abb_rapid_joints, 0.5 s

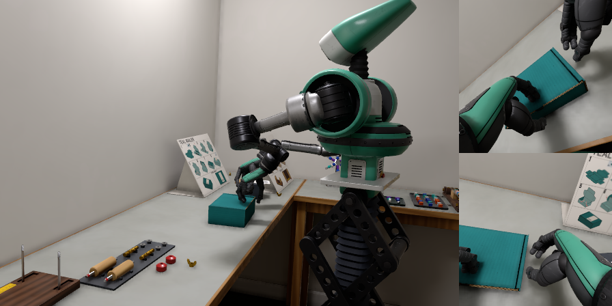R joints 21 44 -29 100 54 -56 31, 496 -178 904, -11 42 -90, 99 7 -9, 25, tips 15 27 124, 24 67 125, 6 67 125, -10 40 66, -21 40 59. L joints 72 7 -104 94 36 -90 115, 404 -68 883, -3 -1 -100, -95 -31 4, 41, tips 15 -19 124, 24 -75 125, 7 -75 125, -10 -40 66, -22 -39 60. Torso joints 355. Base. Camera -356 1412 1292, 50 -85 -14, -86 -51 5
T_ROB_R: MoveAbsJ [20.6,43.9,-29.2,99.5,54.0,-55.7,31.3], vmax, fine, tool0;
T_ROB_R: g_MoveTo 25.4;
T_ROB_R: Set_thumb [14.9,26.9,124.1];
T_ROB_R: Set_index [23.5,67.1,125.3];
T_ROB_R: Set_middle [6.1,67.4,125.3];
T_ROB_R: Set_ring [-9.6,39.7,65.6];
T_ROB_R: Set_little [-21.3,39.5,59.3];
T_ROB_L: MoveAbsJ [71.9,7.4,-104.1,94.3,36.1,-89.7,114.5], vmax, fine, tool0;
T_ROB_L: g_MoveTo 41.0;
T_ROB_L: Set_thumb [15.0,-18.9,124.4];
T_ROB_L: Set_index [23.8,-74.9,125.2];
T_ROB_L: Set_middle [6.9,-74.9,125.2];
T_ROB_L: Set_ring [-9.8,-40.2,66.2];
T_ROB_L: Set_little [-21.6,-38.8,59.6];
Set_torso [355.3];
Set_base [0.0,0.0,0.0];

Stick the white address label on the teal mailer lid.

T_ROB_R: MoveAbsJ [11.6,47.7,-15.3,97.7,70.8,-54.9,44.8], vmax, fine, tool0;
T_ROB_R: g_MoveTo 35.9;
T_ROB_R: Set_thumb [14.8,21.1,124.1];
T_ROB_R: Set_index [23.5,71.8,125.2];
T_ROB_R: Set_middle [6.1,72.1,125.3];
T_ROB_R: Set_little [-21.1,39.5,59.5];
T_ROB_L: MoveAbsJ [77.7,17.0,-103.6,104.3,37.7,-83.0,103.4], vmax, fine, tool0;
T_ROB_L: g_MoveTo 10.8;
T_ROB_L: Set_thumb [15.1,-34.2,124.4];
T_ROB_L: Set_index [23.8,-60.1,125.0];
T_ROB_L: Set_middle [6.4,-60.3,125.0];
T_ROB_L: Set_ring [-9.6,-40.3,66.3];
T_ROB_L: Set_little [-21.3,-38.4,59.4];
Set_base [-0.1,0.0,0.0];
